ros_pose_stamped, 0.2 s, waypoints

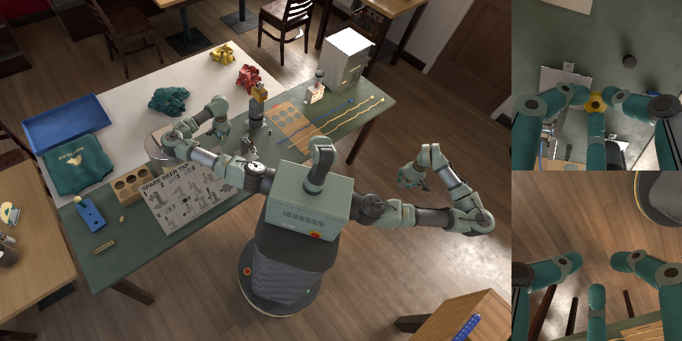R 318 -408 266, 0 0 -100, 0 100 0, 31, tips 0 -24 147, 20 12 147, -20 12 146. L 362 480 198, 0 0 -100, -15 99 0, 16, tips 0 14 146, 14 -8 146, -15 -10 146. Base. Camera -504 69 1385, 52 13 -85, 30 -95 3
right_pose: {position: {x: 0.3181, y: -0.4076, z: 0.2660}, orientation: {x: -0.001, y: -1.000, z: 0.000, w: 0.002}}
right_gripper: {position: 0.0307}
right_thumb: {thumb_x: 0.0000, thumb_y: -0.0237, thumb_z: 0.1467}
right_index: {index_x: 0.0201, index_y: 0.0116, index_z: 0.1466}
right_middle: {middle_x: -0.0200, middle_y: 0.0117, middle_z: 0.1464}
left_pose: {position: {x: 0.3624, y: 0.4804, z: 0.1977}, orientation: {x: 0.073, y: -0.997, z: -0.001, w: 0.000}}
left_gripper: {position: 0.0161}
left_thumb: {thumb_x: 0.0000, thumb_y: 0.0140, thumb_z: 0.1460}
left_index: {index_x: 0.0139, index_y: -0.0079, index_z: 0.1462}
left_middle: {middle_x: -0.0153, middle_y: -0.0097, middle_z: 0.1457}
base: {forward: 0.0000, left: 0.0000, turn_left: 0.000}

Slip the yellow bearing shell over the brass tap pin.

right_pose: {position: {x: 0.3179, y: -0.4079, z: 0.2659}, orientation: {x: -0.001, y: -1.000, z: 0.000, w: 0.001}}
right_gripper: {position: 0.0306}
right_thumb: {thumb_x: 0.0000, thumb_y: -0.0230, thumb_z: 0.1464}
right_index: {index_x: 0.0206, index_y: 0.0113, index_z: 0.1464}
right_middle: {middle_x: -0.0206, middle_y: 0.0122, middle_z: 0.1465}
left_pose: {position: {x: 0.3749, y: 0.4192, z: 0.2144}, orientation: {x: -0.105, y: -0.994, z: -0.001, w: 0.000}}
left_gripper: {position: 0.0011}
left_thumb: {thumb_x: 0.0000, thumb_y: 0.0015, thumb_z: 0.1400}
left_index: {index_x: -0.0018, index_y: 0.0007, index_z: 0.1372}
left_middle: {middle_x: -0.0003, middle_y: -0.0006, middle_z: 0.1370}
base: {forward: -0.0001, left: 0.0000, turn_left: 0.000}
